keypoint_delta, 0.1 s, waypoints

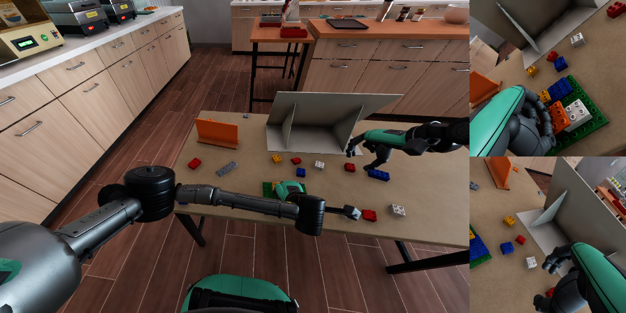R 377 385 318, -1 100 1, -34 -1 94, 42, tips 15 18 124, 24 75 125, 6 75 125, -10 40 66, -22 39 60. L 170 511 238, 1 100 5, -8 5 -100, 0, tips 17 -40 106, 20 -52 108, 6 -43 74, -10 -40 66, -21 -39 60. Base. Head 7 40. Camera 1265, -1 75 66, 100 2 0

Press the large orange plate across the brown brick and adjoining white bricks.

R500501500499500505501500496t500500500i500500500m500500500r500500499l501500499 L500522502496500496496500496t501496497i501506497m500500497r500500497l501500497 B500500501 E496497
